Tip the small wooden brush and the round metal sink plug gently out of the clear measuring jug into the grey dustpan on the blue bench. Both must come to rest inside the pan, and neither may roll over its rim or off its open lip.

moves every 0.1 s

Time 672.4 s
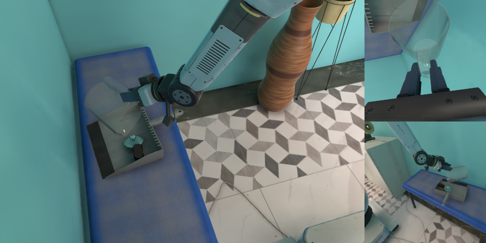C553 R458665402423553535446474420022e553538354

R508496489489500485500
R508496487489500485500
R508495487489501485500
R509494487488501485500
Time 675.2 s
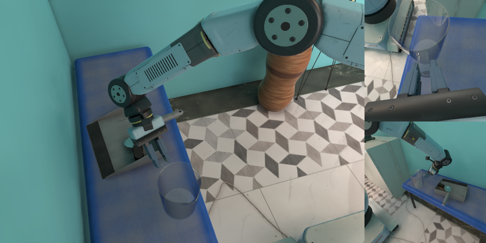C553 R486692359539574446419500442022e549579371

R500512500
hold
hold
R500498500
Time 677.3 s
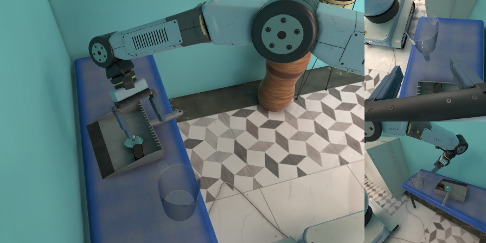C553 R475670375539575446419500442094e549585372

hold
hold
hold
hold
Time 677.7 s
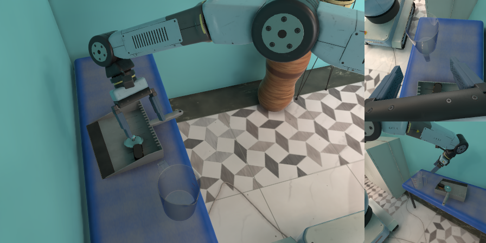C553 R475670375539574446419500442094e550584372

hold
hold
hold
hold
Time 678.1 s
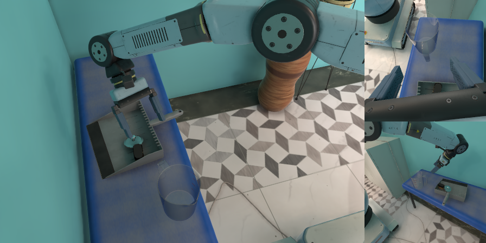C553 R475670375539574446419500442094e549584372

done
